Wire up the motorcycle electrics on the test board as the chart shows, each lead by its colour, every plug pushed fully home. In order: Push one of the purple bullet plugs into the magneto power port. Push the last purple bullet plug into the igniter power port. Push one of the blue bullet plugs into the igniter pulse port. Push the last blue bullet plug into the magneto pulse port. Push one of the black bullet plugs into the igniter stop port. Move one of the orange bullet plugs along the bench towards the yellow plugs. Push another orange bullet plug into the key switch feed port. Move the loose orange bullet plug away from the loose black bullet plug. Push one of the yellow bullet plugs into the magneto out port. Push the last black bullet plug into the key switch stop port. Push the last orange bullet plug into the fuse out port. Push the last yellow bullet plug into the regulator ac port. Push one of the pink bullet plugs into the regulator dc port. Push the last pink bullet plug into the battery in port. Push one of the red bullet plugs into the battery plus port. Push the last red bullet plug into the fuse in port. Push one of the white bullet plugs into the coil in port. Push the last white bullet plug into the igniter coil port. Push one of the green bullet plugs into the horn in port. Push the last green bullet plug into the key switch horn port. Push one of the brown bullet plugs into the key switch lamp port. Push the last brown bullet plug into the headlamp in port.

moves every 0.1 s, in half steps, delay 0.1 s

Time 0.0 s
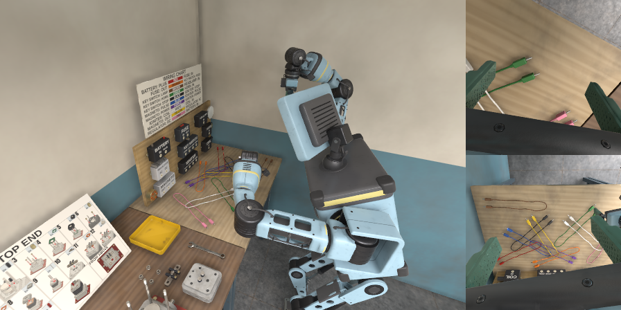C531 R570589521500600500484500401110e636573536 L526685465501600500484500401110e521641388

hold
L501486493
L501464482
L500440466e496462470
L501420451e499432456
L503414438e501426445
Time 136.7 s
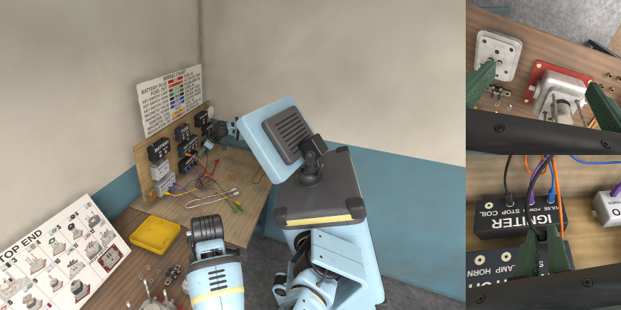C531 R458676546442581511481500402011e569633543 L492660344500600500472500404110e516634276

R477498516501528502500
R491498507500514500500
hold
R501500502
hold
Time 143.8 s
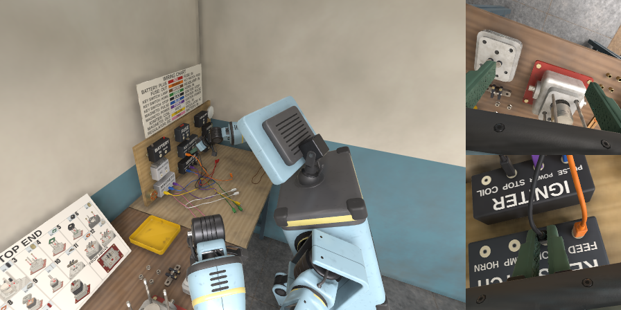C531 R447678554430566528463500407011e562635540 L492660343500600500472500404110e516634276

R479502509501500504500
hold
R479502509501500502500
hold
R479502509501500504500
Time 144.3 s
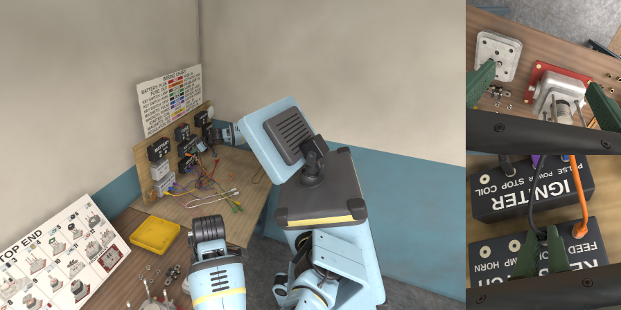C531 R447678554429564528463500407011e562635540 L492660343500600500472500404110e516634276

hold
hold
R487502506
R494502502501500502500
R500500500500500500500
R504500499
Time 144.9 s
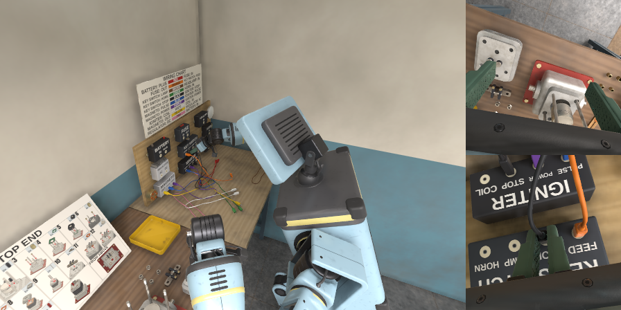C531 R447678554429564529463500407011e563635540 L492660343500600500473500404110e516634276

R506500498
R505500496499500498515e503494500
Re499490498
hold
hold
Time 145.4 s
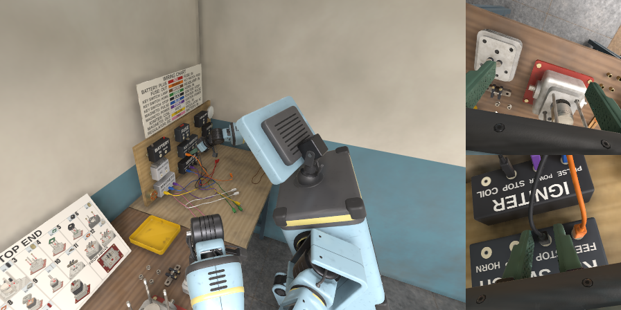C531 R447677554429564528463500407026e564634540 L492660343500600500472500404110e516634276

R501504502
R504488499498500494500
R512474496496500488500
R513470494495500484500
R513476494492500481500
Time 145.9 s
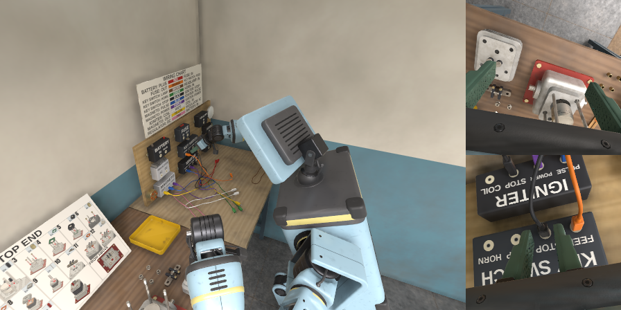C531 R449674553433569527463500407026e564632540 L492660344500600500472500404110e516634276

R513478494491500479500
R512482496492500481503
R509484495495500484500
R508488497496500488500
R503494498497498492500
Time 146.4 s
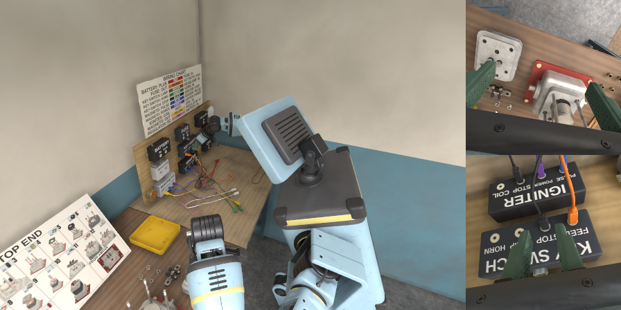C531 R452669552446581522463500407029e560628538 L492660344500600500472500404110e516634276

hold
hold
R519512498502510499500
R542526492500522497500
R565538489498530497500e542498520
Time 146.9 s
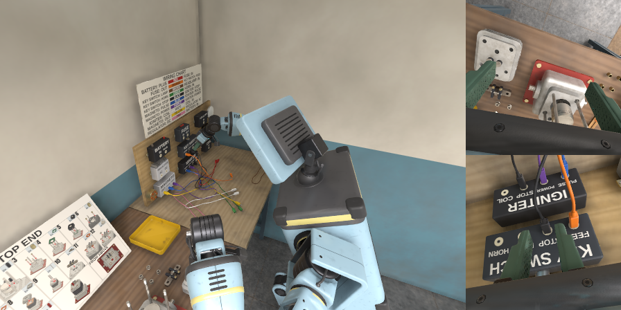C531 R455671551449583523459500409029e560627538 L491660344500600500472500404110e516634276

R580546485496538495500
R589552483496542495500
R590552482496544495500
R590554482495544494500
R592554481495544494500e532512511
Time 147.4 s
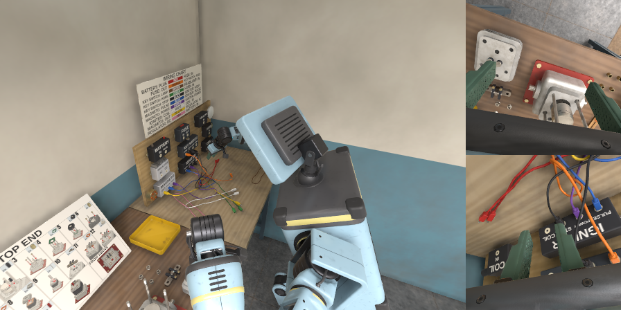C531 R478683547463585537428499430029e572629543 L492660344500600500472500404110e516634276

R592554481495544494500e532510511
R592552481493544495500e530514509
R588552482493542495500
R579546483495538497500
R560534488496528498500
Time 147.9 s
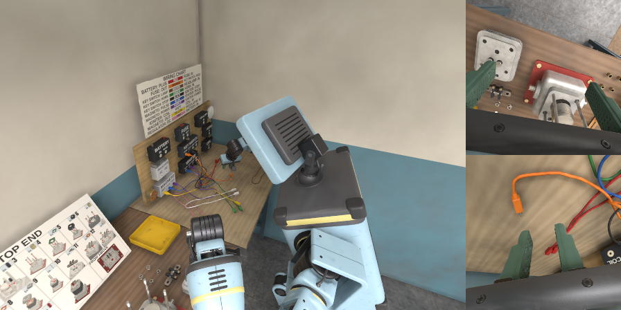C531 R502697541483588544407500464029e581633546 L492660344500600500472500404110e516634276

R539522492497518500500
R519512495499510498500
R506504498
hold
hold
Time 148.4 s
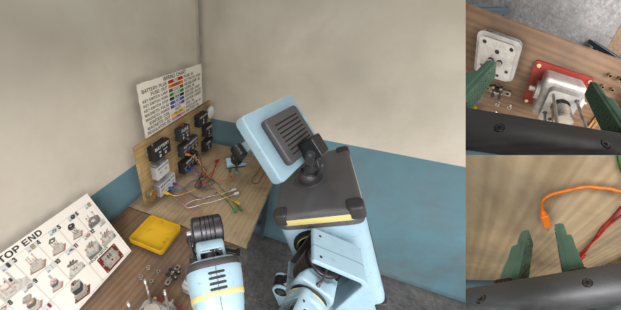C531 R509702540489589544403500475029e584636547 L492660344500600500472500404110e516634276

R496516514507498502496
R491532527514498504494
R488544533517498505500
R489546532515498503500e486508498
R495540522510498503500
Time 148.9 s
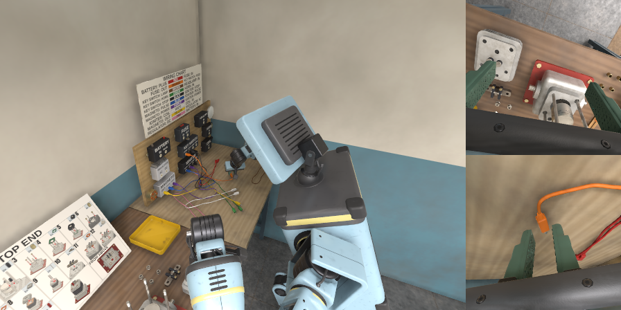C531 R508709545486584552404500474023e583638547 L492660344500600500472500404110e516634276

R496526511
R498514504501500502500
hold
R500508500500500500477
hold
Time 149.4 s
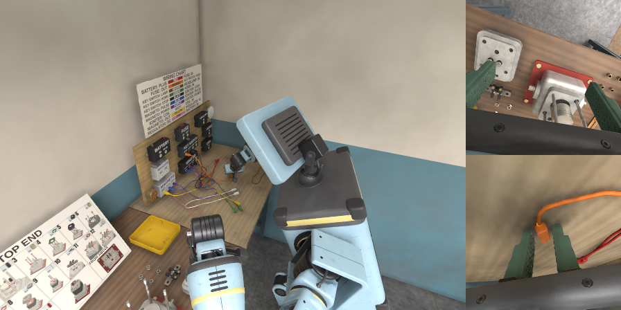C531 R507713547485582556404500473021e581639547 L492660343500600500472500404110e516634276

R498508501
hold
hold
hold
R498484501
R497458502
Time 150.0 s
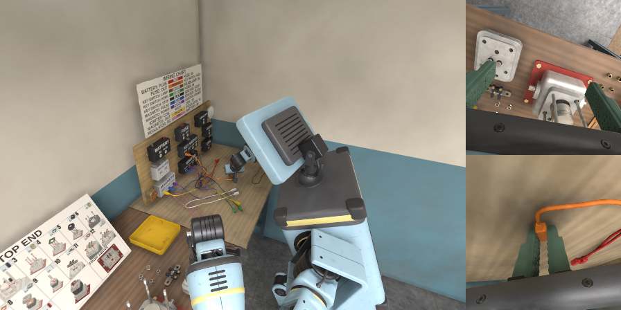C531 R507713547485582556404500473011e581639547 L492660343500600500472500404110e516634276

R496428501500496500500
R494410499500492500500e520474502
R490398500500488500500e520470502
R486394498500484500500e520472499
R486394498500482500500e516468498
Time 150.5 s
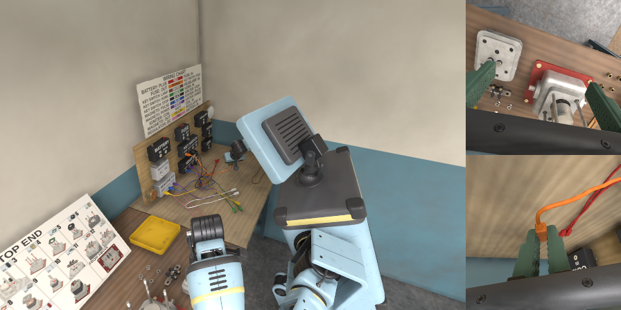C531 R505690548480582554406500466011e586634547 L492660343500600500472500404110e516634276

R484392500500482500500
R477392500500480500500
R469398499502476499500
R452404500502470499500
R436412500500466500500
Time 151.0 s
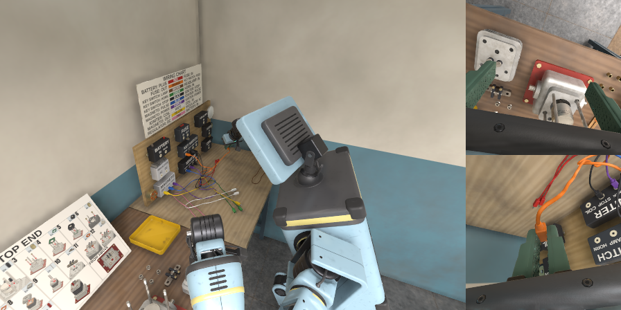C531 R498662547470582549415500448011e588626546 L492660344500600500472500404110e516634276

R418430499498458501500e462466484
R402450499500454500500e451468480
R392466499501454502500
R389482499501456502500
R392496499501460502500
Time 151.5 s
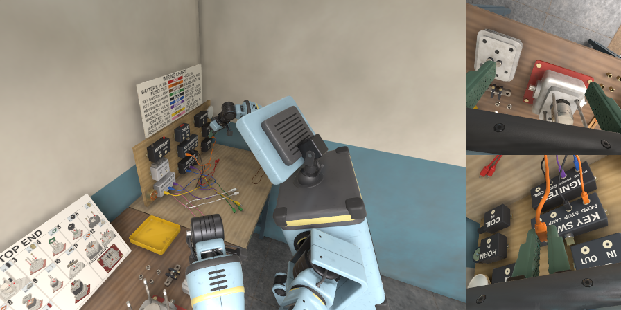C531 R473647547454582533442500419011e575619542 L492660344500600500472500404110e516634276

R402504499498466501500
R423510500498476501500e444500471
R449510500501484502500
R474506500
hold
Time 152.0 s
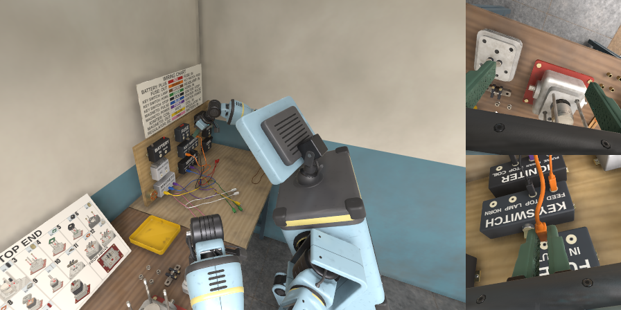C531 R453648547447582521463500407011e558618534 L491660344500600500472500404110e516634276

hold
hold
hold
hold
R496500511
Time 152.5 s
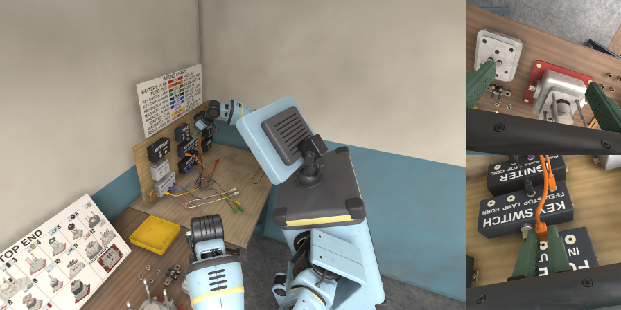C531 R453648547447582521463500407011e558619534 L492660344500600500472500404110e516634276

R491500517
R487502516500500503500
R485504510
R483508508
R482508509
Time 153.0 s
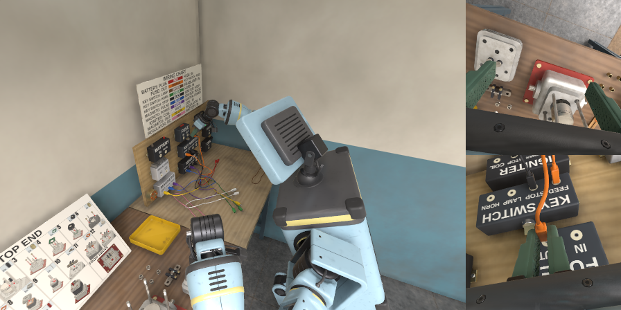C531 R450649551446582521463500407011e555619533 L492660344500600500472500404110e516634276

R483504508
R487500506
R492498503
hold
hold
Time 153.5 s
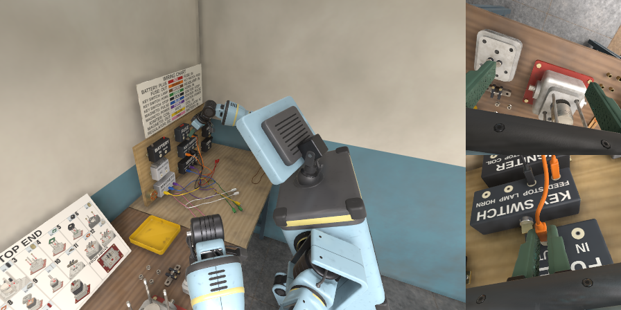C531 R447650552447582521463500407011e551620530 L492660343500600500472500404110e516634276

R489498506501500502500
R482498509
R479498509
R476500511502500506500
hold
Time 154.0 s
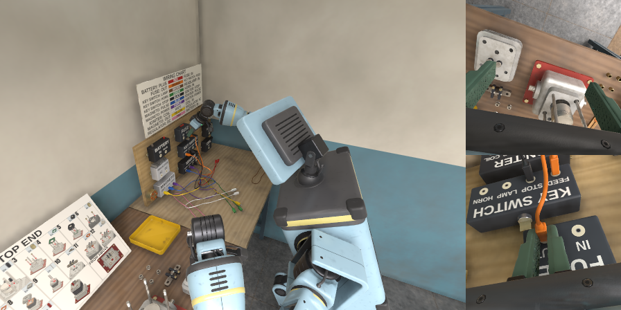C531 R445650553448583521463500407011e548621528 L492660343500600500472500404110e516634276

hold
hold
R489498506502502503500
R497498502
R501498502501500502500
R506498498
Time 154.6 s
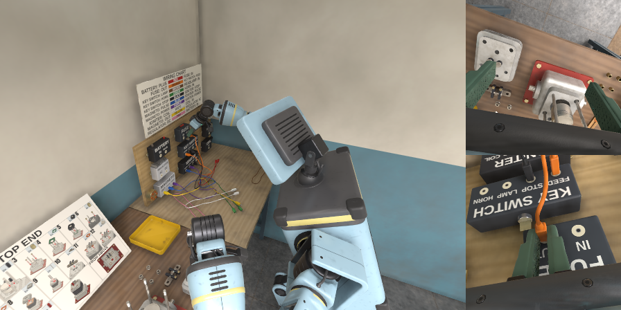C531 R445650553447582521463500407011e548621528 L492660343500600500472500404110e516634276

R506498498
R506498498500500500515
R506498498499500498500
hold
hold
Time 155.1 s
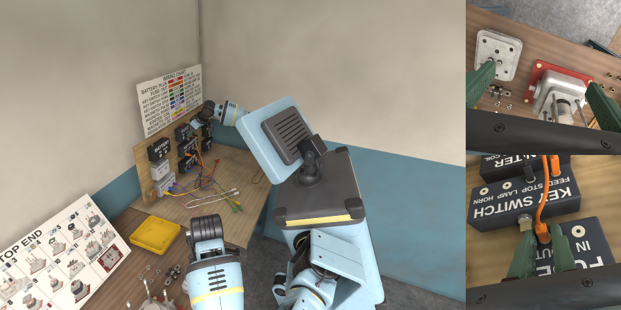C531 R446649552447582521463500407026e550621529 L491660344500600500472500404110e516634276

R501498502
R510480497498500494500
R523462490496500488500
R527462486494500487503
R524474489494500487500
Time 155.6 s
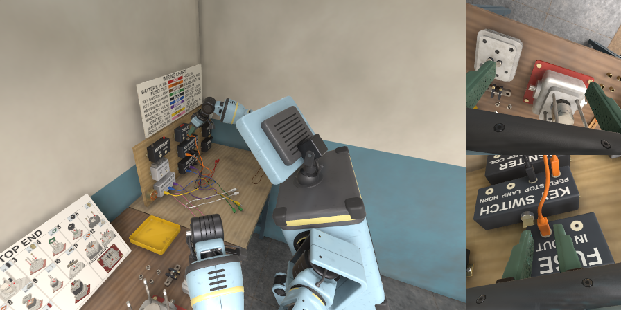C531 R448645552451585520463500407026e549618528 L492660344500600500472500404110e516634276

R515488496497500490500
hold
hold
R500500500
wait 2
R520508497500500500495e530500522
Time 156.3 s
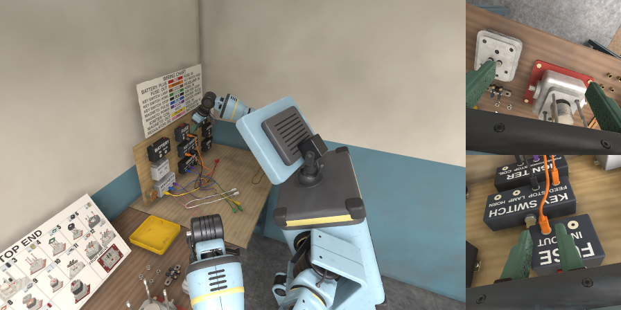C531 R452642550457588518463500407029e548616526 L492660344500600500472500404110e516634276

R542518492500500503489e559500545
R567528491
R581538487501500502493
R585546488501500504500
R582556494501500504500
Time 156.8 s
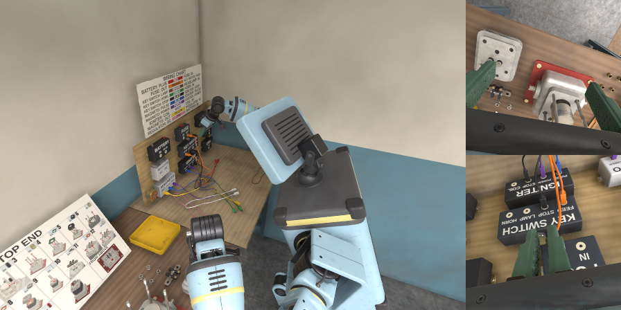C531 R465647548455587518463500407011e564618537 L492660344500600500472500404110e516634276

R575568504501500504500
R564576513502500506497
R549584523502500506500
R534590529501500507500e557536514
R519592536502500509500
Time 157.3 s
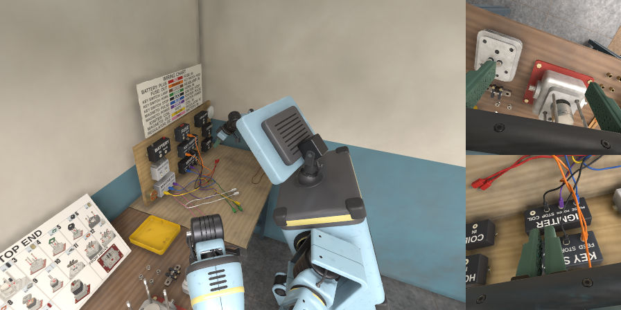C531 R483666550450584521462500407006e587630547 L492660344500600500472500404110e516634276

R510590541503500510500
R502594544503500508500
R493588549503500508500
R483582549503500508500
R475572546503500508500
